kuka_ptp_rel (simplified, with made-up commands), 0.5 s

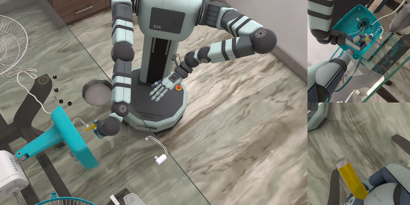R joints 91 -14 -18 24 24 -86 -66, 565 -231 59, -54 -73 -42, 28 32 -91, 0, tips 15 35 103, 15 42 104, 5 39 51, -9 36 47. L joints 121 33 44 144 15 49 -50, 386 36 101, 23 -18 -96, -74 60 -29, 25, tips 47 -87 62, 23 -122 80, 4 -126 89, -15 -121 82. Torso joints 638. Camera 1059 -27 1133, -51 3 -86, -13 99 11

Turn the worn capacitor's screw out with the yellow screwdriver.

R: PTP_REL {A1 15.37, A2 7.62, A3 26.55, A4 24.53, A5 14.65, A6 26.56, A7 -8.64}
R: SET_thumb({thumb_x 0.2, thumb_y 0.9, thumb_z -0.9})
L: PTP_REL {A1 0.05, A2 -0.01, A3 0.00, A4 0.08, A5 0.04, A6 0.06, A7 0.07}
L: GRIP(24.4)
